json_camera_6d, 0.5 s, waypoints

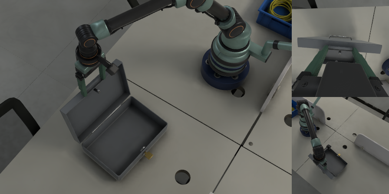R -159 -39 1280, -3 50 87, 65 -65 40, 70. Camera 1326, 3 -50 -87
{"arm": {"position": [-0.159, -0.039, 1.280], "rotation": [-0.762, -0.573, 0.303, 0.647, -0.651, 0.397], "gripper": 0.070}}

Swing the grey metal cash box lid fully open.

{"arm": {"position": [-0.160, -0.040, 1.278], "rotation": [-0.763, -0.570, 0.306, 0.646, -0.652, 0.398], "gripper": 0.080}}
